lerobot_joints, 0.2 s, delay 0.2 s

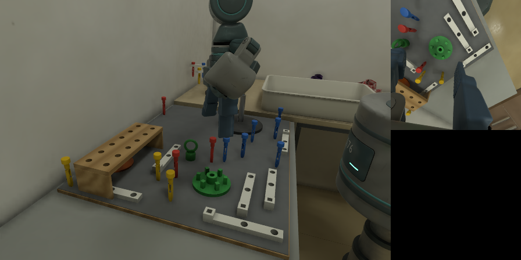R joints -16 32 112 8 37 -18, 504 157 189, -5 8 -100, -46 88 9, 90. Torso joints 252. Base. Camera 485 648 409, 15 -90 -41, -98 -18 3
{"j1.pos": -15.8, "j2.pos": 32.4, "j3.pos": 112.0, "j4.pos": 8.4, "j5.pos": 37.2, "j6.pos": -18.4, "grip.pos": 100, "t1.pos": 252.1, "forward.pos": 0.0, "left.pos": 0.0, "turn_left.pos": 0.0}

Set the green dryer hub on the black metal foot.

{"j1.pos": -15.1, "j2.pos": 33.4, "j3.pos": 111.5, "j4.pos": 8.4, "j5.pos": 36.5, "j6.pos": -20.2, "grip.pos": 100, "t1.pos": 252.2, "forward.pos": 0.2, "left.pos": 0.2, "turn_left.pos": 0.0}
